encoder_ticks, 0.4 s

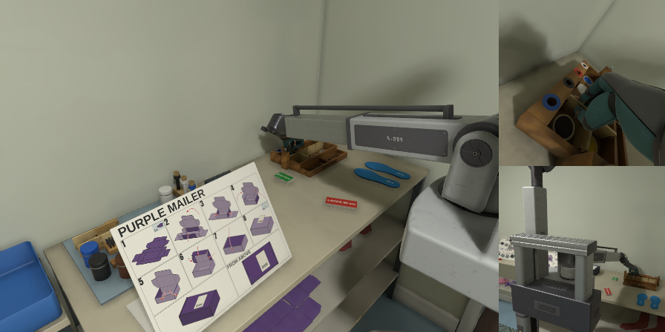R joints 11 76 286 -48 -68 89, 813 -279 45, 3 -16 -99, 10 -98 16, 1, tips 17 43 118, 21 60 122, 4 58 121, -9 31 78, -18 33 70. Torso joints 706. Base. Camera -48 777 675, 65 -60 -46, -68 -73 -2
2171,2915,286,1502,1279,3062,1,17,43,118,21,60,122,4,58,121,-9,31,78,-18,33,70,706,0,0,2048

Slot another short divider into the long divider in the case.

2171,2915,286,1503,1278,3062,19,14,30,120,20,64,124,4,65,121,-9,31,78,-18,33,70,706,0,0,2048
